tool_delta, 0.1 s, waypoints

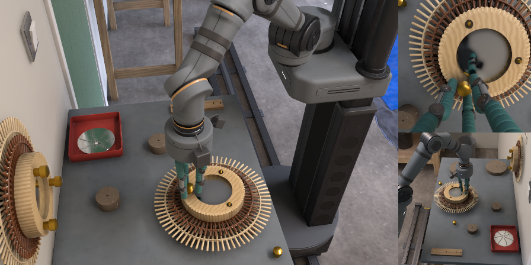R -20 787 631, 0 100 0, 100 0 -7, 27. Camera 886, 0 69 72, 100 0 0

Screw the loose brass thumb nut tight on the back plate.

R500499500500501417500
